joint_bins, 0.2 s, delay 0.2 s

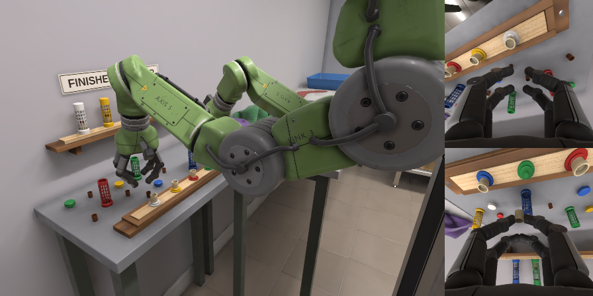R joints -24 -19 36 105 126 108 83, 515 -97 912, 61 -10 -79, 16 99 0, 8, tips 18 -11 145, 18 13 146, -18 5 142, -18 -4 142. L joints -5 -18 65 66 47 -123 -66, 525 141 877, 22 -10 -97, 42 91 0, 17, tips 19 17 145, 18 -16 145, -18 -15 145, -18 15 145. Torso joints 701. Base. Camera 29 509 1191, 51 -77 -38, -83 -55 -1

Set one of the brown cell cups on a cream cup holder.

126 128 120 126 132 116 138 0 128 128 128 128 128 128 128 128 128 128 128 128 130 142 121 120 136 125 99 42 128 128 128 128 128 128 128 128 128 128 128 128 128 128 128 128
